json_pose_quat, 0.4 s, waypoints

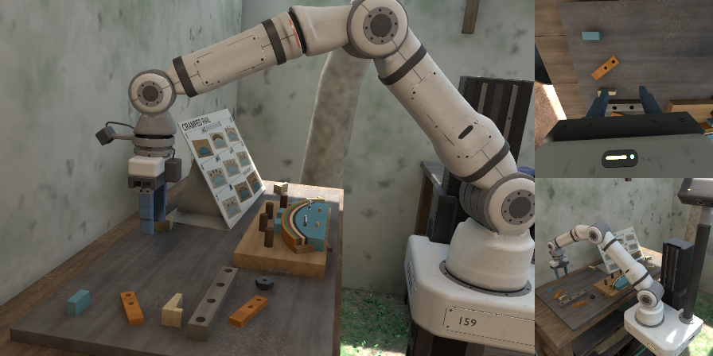R 264 -600 170, 0 1 -100, -99 -13 0, 55. Base. Camera 963 -255 457, -95 -20 -25, -23 97 7
{"arm": {"position": [0.264, -0.600, 0.170], "rotation": [0.002, -0.751, 0.661, 0.004], "gripper": 0.055}, "base": [0.000, 0.000, 0.000]}

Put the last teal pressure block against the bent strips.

{"arm": {"position": [0.330, -0.683, 0.145], "rotation": [0.002, -0.727, 0.687, 0.000]}}
